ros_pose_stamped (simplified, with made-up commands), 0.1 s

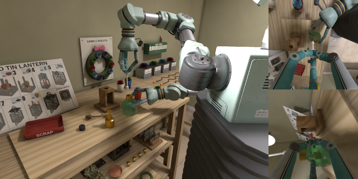R 321 438 76, -1 98 -21, -50 -19 -85, 49, tips 0 -8 147, 9 3 147, -69 39 148. L 290 454 256, 0 1 -100, -21 -98 -1, 7, tips 0 8 145, 8 -5 146, -15 -9 146. Base. Camera -471 429 450, 93 -1 -37, 0 -100 2
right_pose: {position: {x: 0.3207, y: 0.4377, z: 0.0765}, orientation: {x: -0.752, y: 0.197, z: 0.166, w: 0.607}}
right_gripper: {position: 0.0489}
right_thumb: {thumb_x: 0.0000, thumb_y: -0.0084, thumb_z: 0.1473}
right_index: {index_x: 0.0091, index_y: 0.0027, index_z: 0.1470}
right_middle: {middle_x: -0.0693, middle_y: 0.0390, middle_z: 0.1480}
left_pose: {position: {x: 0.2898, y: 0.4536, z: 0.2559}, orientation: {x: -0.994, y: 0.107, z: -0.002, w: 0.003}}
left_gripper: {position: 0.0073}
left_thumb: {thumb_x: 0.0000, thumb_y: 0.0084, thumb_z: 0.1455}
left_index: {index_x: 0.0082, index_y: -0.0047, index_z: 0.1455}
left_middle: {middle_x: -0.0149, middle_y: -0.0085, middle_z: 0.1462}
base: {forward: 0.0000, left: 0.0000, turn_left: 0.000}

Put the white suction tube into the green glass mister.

right_pose: {position: {x: 0.3207, y: 0.4382, z: 0.0759}, orientation: {x: -0.752, y: 0.197, z: 0.166, w: 0.606}}
right_gripper: {position: 0.0338}
right_thumb: {thumb_x: 0.0000, thumb_y: -0.0077, thumb_z: 0.1470}
right_index: {index_x: -0.0043, index_y: 0.0082, index_z: 0.1422}
right_middle: {middle_x: -0.0520, middle_y: 0.0303, middle_z: 0.1529}
left_pose: {position: {x: 0.2849, y: 0.4447, z: 0.2433}, orientation: {x: -0.993, y: 0.115, z: 0.001, w: -0.001}}
left_gripper: {position: 0.0000}
left_thumb: {thumb_x: 0.0000, thumb_y: 0.0024, thumb_z: 0.1425}
left_index: {index_x: 0.0002, index_y: -0.0027, index_z: 0.1415}
left_middle: {middle_x: -0.0049, middle_y: -0.0035, middle_z: 0.1412}
base: {forward: 0.0001, left: 0.0000, turn_left: 0.000}
